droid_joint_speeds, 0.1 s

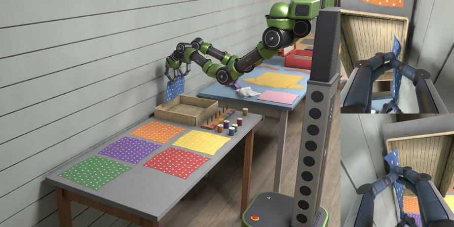R joints -13 45 69 -10 -67 -168, 790 -84 241, 14 0 -99, -99 -1 -14, 0, tips 0 -6 140, 12 1 144, -12 3 143. L joints -12 45 70 -10 -67 -168, 789 85 242, 14 0 -99, 99 0 14, 0, tips 0 -7 139, 12 -14 145, -12 -13 144. Torso joints 645. Base. Camera -452 2128 897, 49 -80 -35, -86 -52 -1

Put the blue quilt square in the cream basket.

[0.00, 0.00, 0.00, 0.00, 0.00, 0.00, 1.00, 0.000, 0.000, 0.000, 0.000, 0.000, 0.000, 0.000, 0.000, 0.000, 0.00, 0.00, 0.00, 0.00, 0.00, 0.00, 1.00, 0.000, 0.000, 0.000, 0.000, 0.000, 0.000, 0.000, 0.000, 0.000, 0.000, 0.001, -0.026, -0.01]
